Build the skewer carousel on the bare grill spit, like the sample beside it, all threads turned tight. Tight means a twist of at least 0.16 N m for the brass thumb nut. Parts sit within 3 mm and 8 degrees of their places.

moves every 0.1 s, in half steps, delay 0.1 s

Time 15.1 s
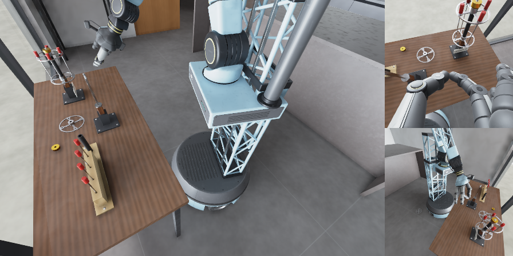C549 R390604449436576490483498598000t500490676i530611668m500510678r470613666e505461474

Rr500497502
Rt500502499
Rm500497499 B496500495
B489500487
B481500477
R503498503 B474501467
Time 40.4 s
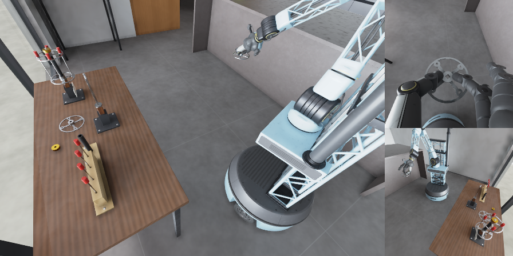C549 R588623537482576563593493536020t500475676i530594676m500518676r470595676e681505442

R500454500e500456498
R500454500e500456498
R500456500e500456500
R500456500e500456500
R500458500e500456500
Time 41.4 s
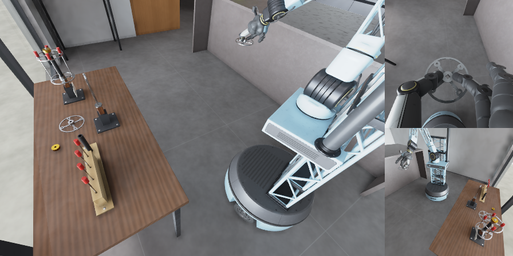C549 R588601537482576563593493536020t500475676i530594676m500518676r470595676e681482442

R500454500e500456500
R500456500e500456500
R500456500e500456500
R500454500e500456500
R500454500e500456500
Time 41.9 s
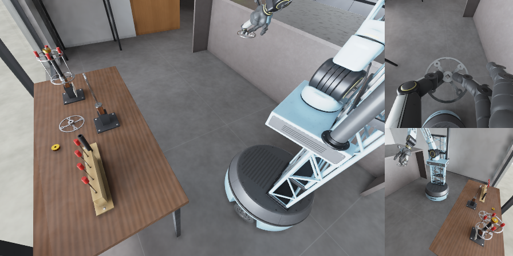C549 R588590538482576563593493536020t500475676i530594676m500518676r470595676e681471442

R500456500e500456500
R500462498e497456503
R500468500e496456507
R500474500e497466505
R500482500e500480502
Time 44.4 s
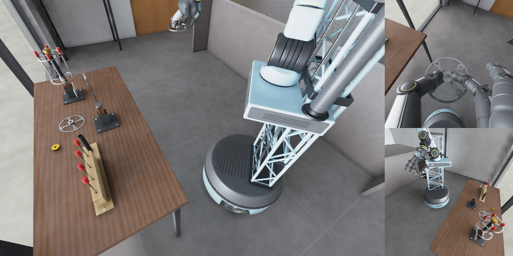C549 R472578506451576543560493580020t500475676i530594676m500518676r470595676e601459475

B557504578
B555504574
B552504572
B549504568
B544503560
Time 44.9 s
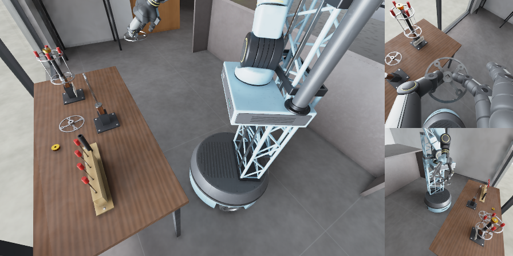C549 R431579473442576530539493592020t500475676i530594676m500518676r470595676e567459475

B539503552
B533502545
R502498500 B528502537
B521501527
R502498502 B514501520
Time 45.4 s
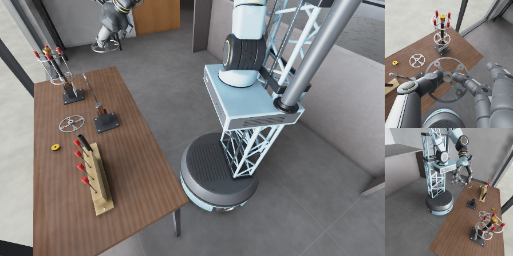C549 R407578445438576520523493597020t500475676i530594676m500518676r470595676e538459469

B507501511
R503498503
hold
hold
hold
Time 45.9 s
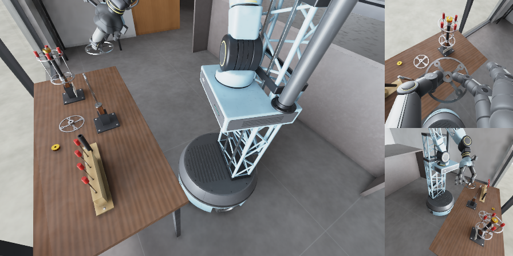C549 R404578442437576519521493598020t500475676i530594676m500518676r470595676e533459468

hold
hold
hold
R499500484 B500500500
R500500463
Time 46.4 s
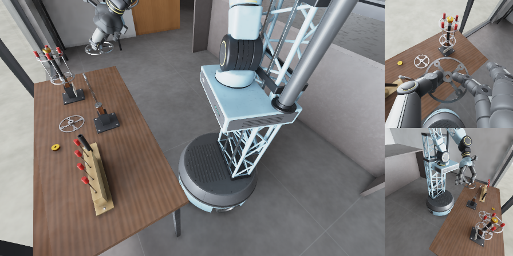C549 R404578441437576519520493598020t500475676i530594676m500518676r470595676e533459468

R498500432500498500500
R499500412498498500500
R499502402498498500500
R497504401498498500500
R497510407498496500500e444510496
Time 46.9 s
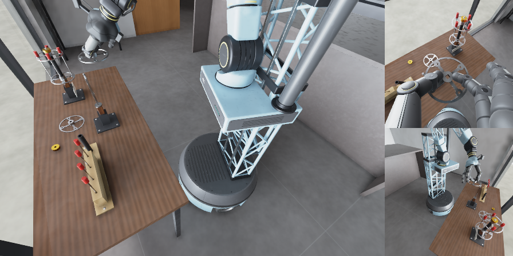C549 R404579419437576517519494598020t500475676i530594676m500518676r470595676e525457458

R499518420e433522518
R498524444e445514498
R498524461e464502478
R501514478e483500482
hold
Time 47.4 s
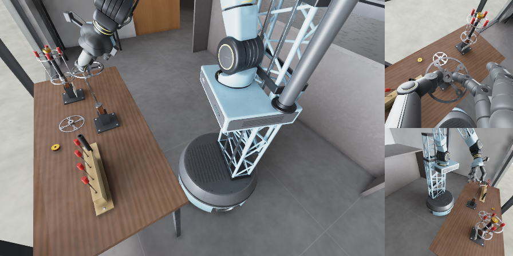C549 R403584405437576516518494598020t500475676i530594676m500518676r470595676e513459456

R502500502
hold
hold
hold
hold
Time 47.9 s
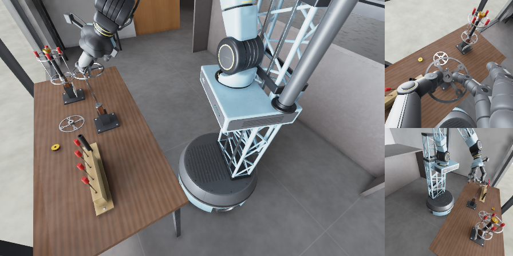C549 R404584406437576516518495598020t500475676i530594676m500518676r470595676e513459456

hold
R485502503
R472506504
R466510505
R471512504500500502500
R483512503
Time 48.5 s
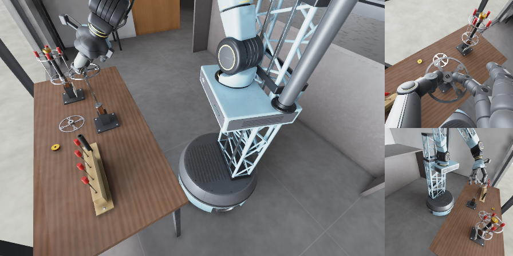C549 R398586407437576516518495598020t500475676i530594676m500518676r470595676e507462459

R494512501
R500512500
R502512500
R500510500
hold
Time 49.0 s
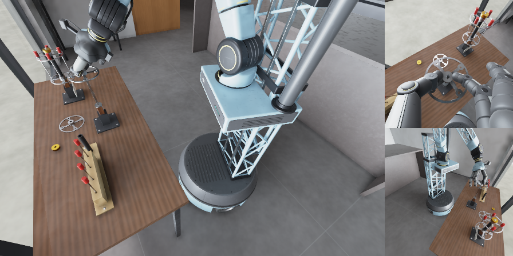C549 R397589407436576516518495598020t500475676i530594676m500518676r470595676e504464460

hold
hold
R502514500
R500532500
R500550500
R500558500e444536525
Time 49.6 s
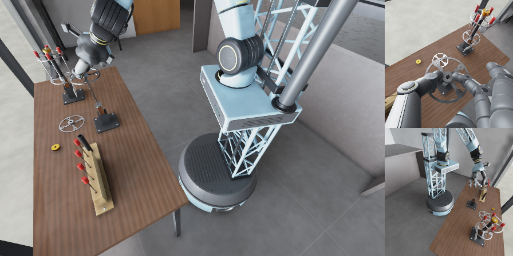C549 R397593407436576516518495598020t500475676i530594676m500518676r470595676e498467462

R502560498e439542526
R500560498
R500562500
R500562498
R500562498
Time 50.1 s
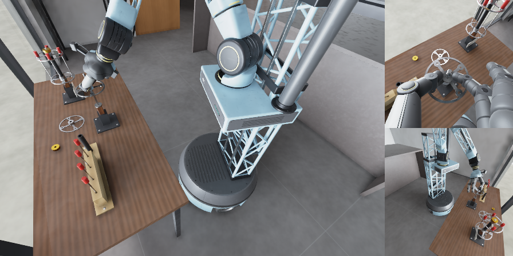C549 R397609407436575516518495598020t500475676i530594676m500518676r470595676e483478467

R500560500e445552519
R502558500e449552520
R502556500e452550516
R500544498
R500532498
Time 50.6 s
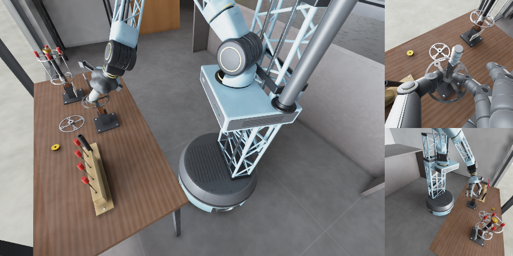C549 R397624407436575516518495598020t500475676i530594676m500518676r470595676e470490471

R500520500
R502516500
hold
hold
hold
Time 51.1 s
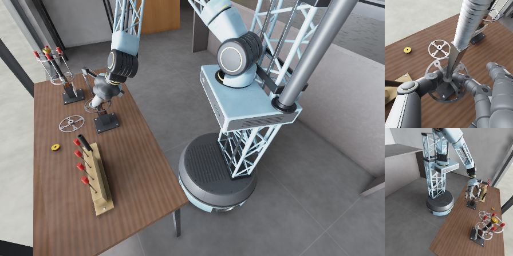C549 R397628407436575516518495598020t500475676i530594676m500518676r470595676e468493471

Rt500507498m500487495
Rt500501500m500499500
R500498500t500499500m500501500
hold
Rt500499500
Rm500500499
Rt500496500m500504500
Rt500495499m500504500
Rt500497499
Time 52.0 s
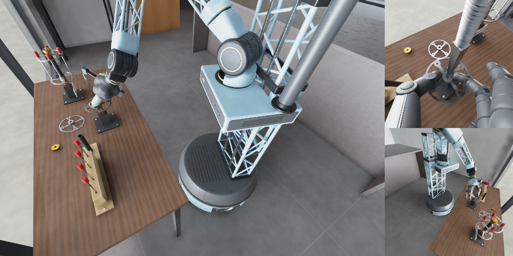C549 R397628407436575516518495598029t500470676i530594676m500523676r470595676e468493471

Rt500499500i500510495m500503501r500510495
Ri500519489m500504501r500517491
Ri500520488m500504501r500517491
Ri500519487m500503501r500516489
R507492497i500513491m500502501r500514490
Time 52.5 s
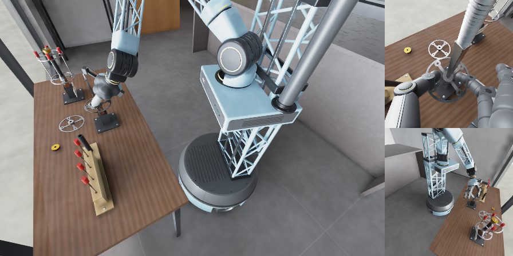C549 R397628407436575516518495598035t500469676i530616664m500527677r470613666e468493471

R517480496i500508494r500511491
R531462490i500504497
R541446488m500501500e552446485
R541428482498494498500i500501499r500503497e575430483
R533412479499486496500r500503497e601416479
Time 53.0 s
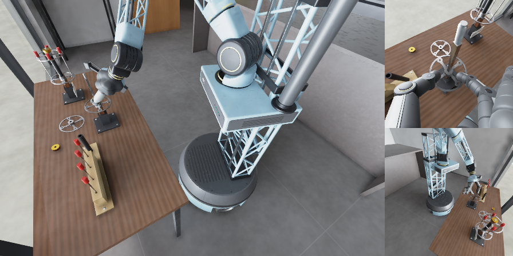C549 R403620404436575515518495598036t500469676i530624658m500529678r470620661e474486469

R522400472499480496500e619408470
R515400468499478494500i500502498e624414463
R511404470497476493500r500503497e623426461
R508412473497476493500r500503497e611440467
R506420473497476493500r500503497e598454472
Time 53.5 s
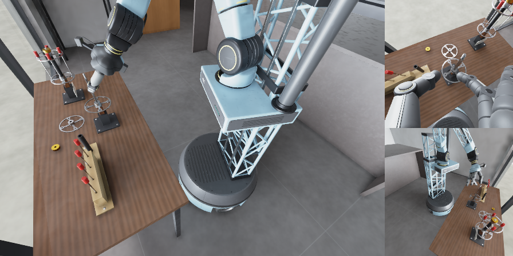C549 R409594397439579503499496600037t500469676i530623659m500529678r470618663e508462460

R504424470499476494500r500503497e584468479
R503426468499474494500e557492520
R503426466499472494500
R501436465497468493500
R498456461500462492500r500506495
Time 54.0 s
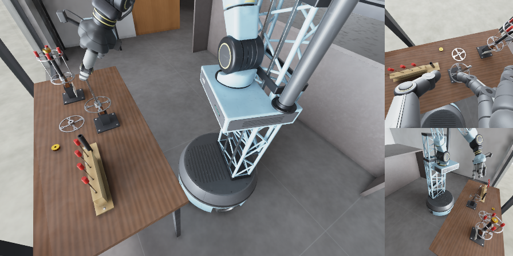C549 R411576388444582489475496597037t500469676i530623659m500529678r470615665e519462468

R494470454500458490500
R488484450503456488500e420572577
R481518453503456488500r500505496e416556537
R475554454504454489500r500505496e406550510
R468584456504456491500r500505496e393558504
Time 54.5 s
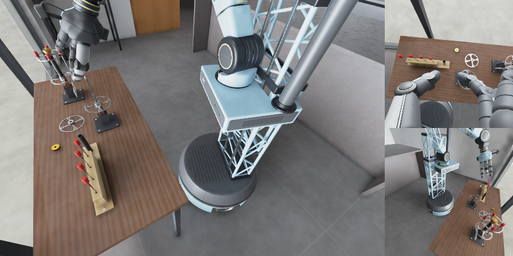C549 R408577376460588473441498581037t500469676i530623659m500529678r470621661e499478483

R465598464504460491500r500504496e386574506
R466604470504466493500e388584507
R467608474505470495500
R468610479505474497500
R467610481505476497500
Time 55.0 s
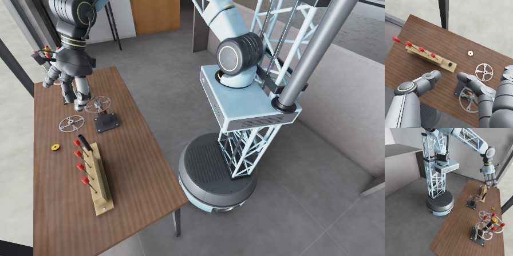C549 R400600368474591467421500561037t500469676i530623659m500529678r470624657e477494484

R473608482503482497500
R479602483502488498500
R486582487502494500500
R492556490
R497530497
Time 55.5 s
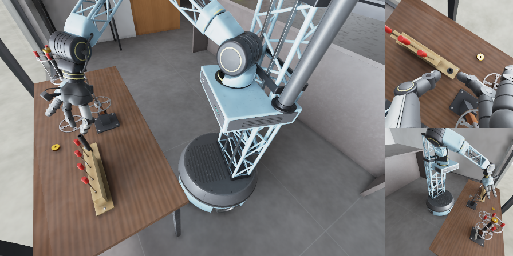C549 R394625364481592466413501550037t500469676i530623659m500529678r470624657e458513480

R500512500500500502500
hold
hold
hold
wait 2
R498512498
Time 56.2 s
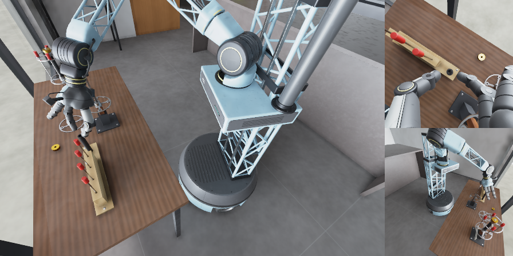C549 R394627364480592466413500550037t500469676i530623659m500529678r470624657e456514479

R495524495
R493538492
R493542492
R497538495
R498526500500500500500
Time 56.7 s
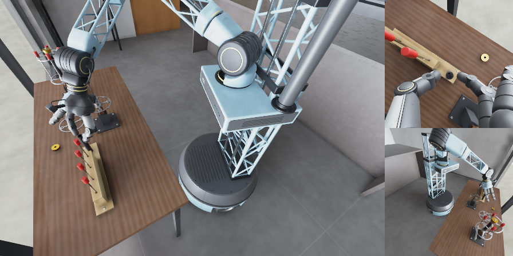C549 R393636362480592466413500550037t500469676i530623659m500529678r470624657e452518477

R500512500
R500504500
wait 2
Rt500504500i500502498m500497500
Rt500505500m500496500
Rt500505500m500496500
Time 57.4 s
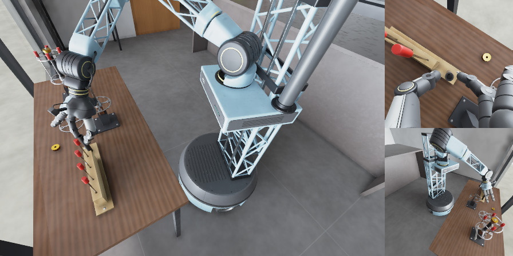C549 R393638363480592466413500550036t500470676i530623659m500529678r470624657e452519477

Rt500505500m500496500
Rt500505500m500496500
Rt500505500m500496500
Rt500505500m500496500
Rt500505500m500496500
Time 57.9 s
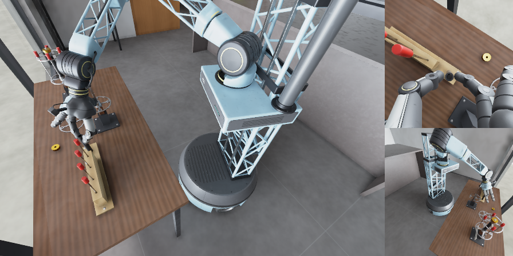C549 R393637363480592466413500550021t500478676i530622659m500522678r470624657e452519477

Rt500505500m500496500
Rt500501500m500500501
Rt500509496i500501499m500486494r500497503
Rt500518492i500497502m500471486r500493506
Rt500525488i500494505m500462479r500493506
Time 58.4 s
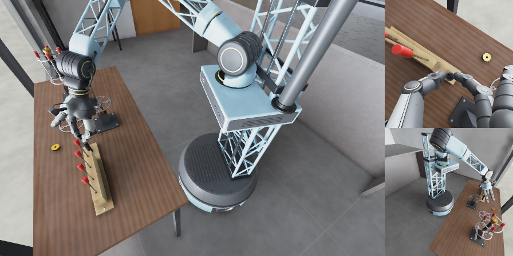C549 R393637363480592466413500550014t500482675i530621660m500519678r470623658e452519477

Rt500524488i500492506r500492506
R500494500t500524488i500494504r500492506
R500484500i500496503r500492506
R500474500i500499500r500492505
R500466500i500501499r500492505
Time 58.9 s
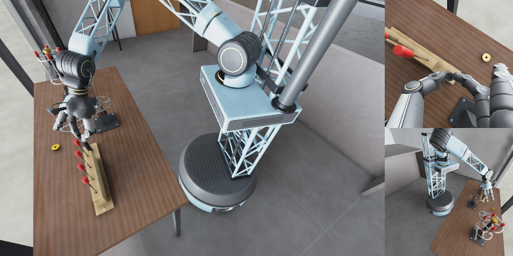C549 R393636363480592466413500550012t500483675i530607671m500518677r470611668e452518477

R500458500r500492505
R500448500i500495503r500492505
R500450502
R498460500
R498476500
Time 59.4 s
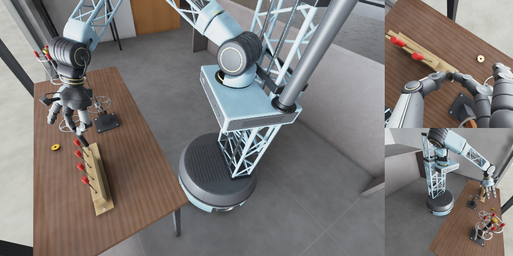C549 R393625363480592466413500550012t500483675i530604672m500518677r470600674e456514479

hold
hold
hold
R501484504500502500500
R503466513500506500500
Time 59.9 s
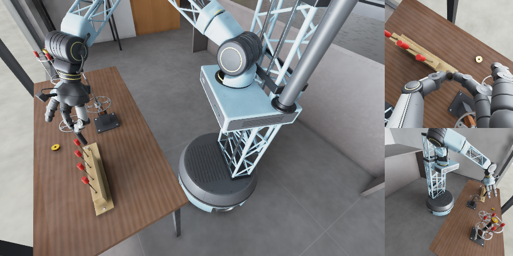C549 R393622363480592466413500550012t500483675i530603673m500518677r470599675e457513479

R505440524500510500500
R505424532500514500500e552444513
R505412544502520500500e565434514
R508408549502522500500e572434516
R509410553500524500500
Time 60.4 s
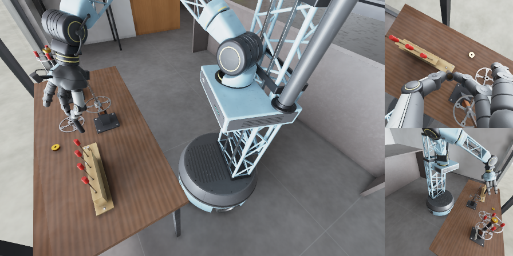C549 R394605371476592469420499560012t500483675i530603673m500518677r470599675e471499483

R509410555500524500500
R510412559502526500500
R510412559502526500500
R509414561500526500500
R509414561500526500500e581450503
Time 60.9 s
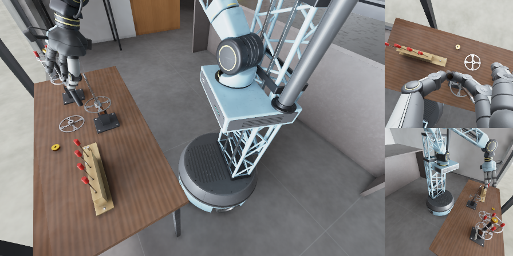C549 R396583385469592476436498577012t500483675i530603673m500518677r470599675e491485487

R509414563502528500500e581450495
R509418561502528500500e577456494
R510438566502526500500
R508462567500520500500
R507488553500512500500
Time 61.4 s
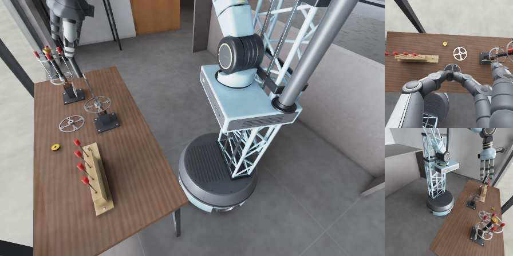C549 R399564402464592484455498589012t500483675i530603673m500518677r470599675e510476487

R505508534
R503512515
hold
R500500500502500500500
hold
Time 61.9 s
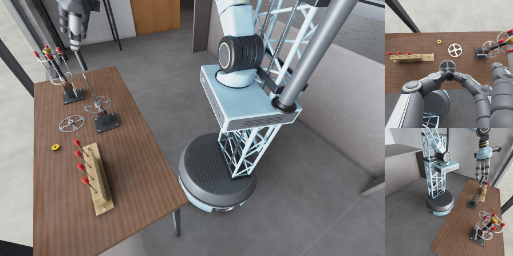C549 R400565408463592485458498591012t500483675i530603673m500518677r470599675e513477489

hold
hold
hold
R491504496
R481512492
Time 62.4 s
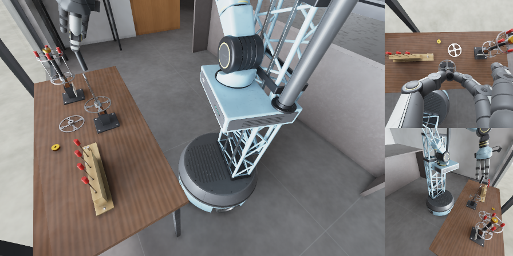C549 R399565408463592486458497591012t500483675i530603673m500518677r470599675e512476489

R482516490500500498500
R491516494
R498512498
R500512500
R500512500e501498496
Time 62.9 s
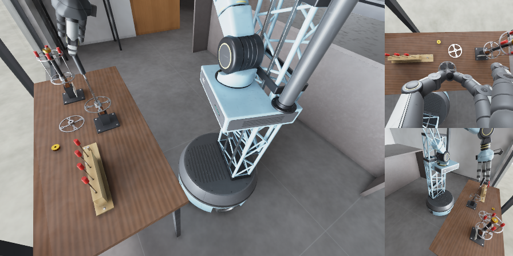C549 R397569406464592486458497591012t500483675i530603673m500518677r470599675e508477488

R502512500e501498496
R502508500e502498498
hold
hold
hold
R500516500
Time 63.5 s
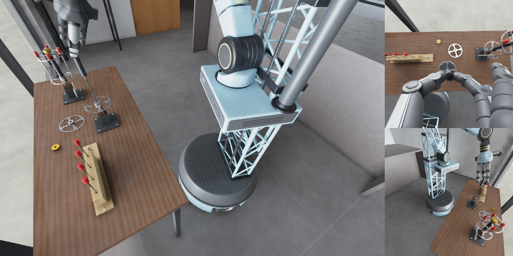C549 R397570406464592486458497591012t500483675i530603673m500518677r470599675e508477487

R500534500
R500552500
R500560498
R502564498e481504494
R502564500e479504491
